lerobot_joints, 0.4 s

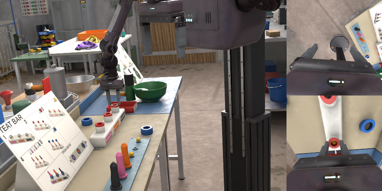R joints 52 108 -119 90 -24 11 36, 102 -625 101, 0 0 -100, 64 -77 0, 36. L joints 140 34 -125 104 -78 37 151, 467 181 482, 0 0 -100, 0 -100 0, 110. Torso joints 897. Base. Camera 1075 862 639, -59 -76 -28, -77 63 -9
{"right_j1.pos": 52.0, "right_j2.pos": 107.7, "right_j3.pos": -119.0, "right_j4.pos": 90.1, "right_j5.pos": -24.2, "right_j6.pos": 10.7, "right_j7.pos": 36.3, "right_grip.pos": 33, "left_j1.pos": 139.9, "left_j2.pos": 34.3, "left_j3.pos": -124.9, "left_j4.pos": 104.3, "left_j5.pos": -77.7, "left_j6.pos": 37.5, "left_j7.pos": 151.5, "left_grip.pos": 100, "t1.pos": 897.5, "forward.pos": 0.0, "left.pos": 0.0, "turn_left.pos": 0.0}

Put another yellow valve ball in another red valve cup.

{"right_j1.pos": 51.1, "right_j2.pos": 112.3, "right_j3.pos": -114.2, "right_j4.pos": 95.6, "right_j5.pos": -28.5, "right_j6.pos": 8.9, "right_j7.pos": 35.4, "right_grip.pos": 33, "left_j1.pos": 139.9, "left_j2.pos": 34.4, "left_j3.pos": -124.9, "left_j4.pos": 104.4, "left_j5.pos": -77.7, "left_j6.pos": 37.5, "left_j7.pos": 151.4, "left_grip.pos": 100, "t1.pos": 897.6, "forward.pos": 0.0, "left.pos": 0.0, "turn_left.pos": 0.0}
